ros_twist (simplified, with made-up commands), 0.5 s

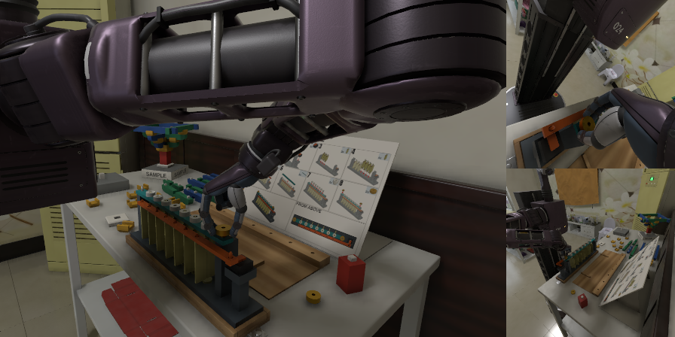R 279 -146 929, 0 0 -100, -51 86 0, 21, tips 13 21 104, 20 54 105, 6 56 106, -8 34 48, -18 34 43. Base. Camera -4 -521 1143, 66 71 -23, 74 -67 2

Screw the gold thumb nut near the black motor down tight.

twist: {linear: {x: 0.001, y: 0.001, z: 0.001}, angular: {x: 0.00, y: 0.00, z: 2.12}}
gripper: {position: 0.029}
thumb: {thumb_x: 0.000, thumb_y: -0.005, thumb_z: 0.000}
index: {index_x: 0.000, index_y: 0.011, index_z: 0.001}
middle: {middle_x: 0.000, middle_y: 0.011, middle_z: 0.001}
ring: {ring_x: -0.001, ring_y: 0.000, ring_z: 0.003}
little: {little_x: -0.001, little_y: -0.002, little_z: 0.001}
cmd_vel: {linear: {x: 0.000, y: 0.000}, angular: {z: 0.000}}
